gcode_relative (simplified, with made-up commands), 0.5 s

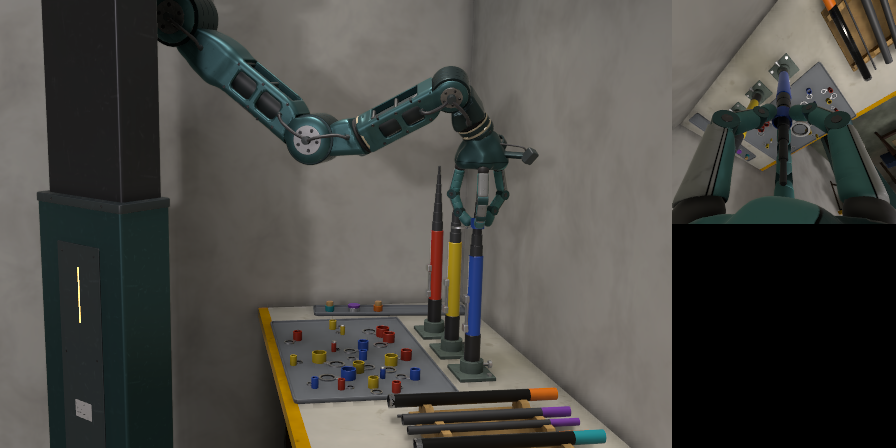R 309 -516 295, 0 0 -100, -90 43 0, 20, tips 0 -19 152, 14 8 151, -17 10 152. Base. Camera -1062 -1232 548, 79 59 -17, 61 -80 1

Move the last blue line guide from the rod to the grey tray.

G91 G1 X-0.2 Y-0.1 Z60.8 A0.0 B0.0 C0.0 S4.9
